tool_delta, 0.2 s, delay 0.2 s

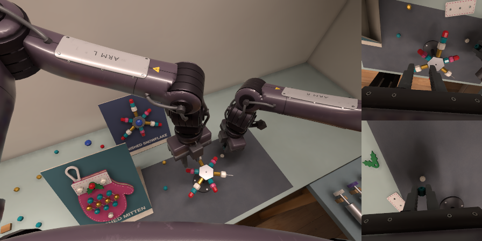R 177 625 316, -1 100 1, 20 1 -98, 15. L 30 511 215, 7 99 -13, 88 0 48, 30. Base. Head 2 54. Camera 1508, 0 82 58, 100 0 0

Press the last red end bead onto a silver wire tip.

R504589471499501530485 L591440455499496493500 B500500500
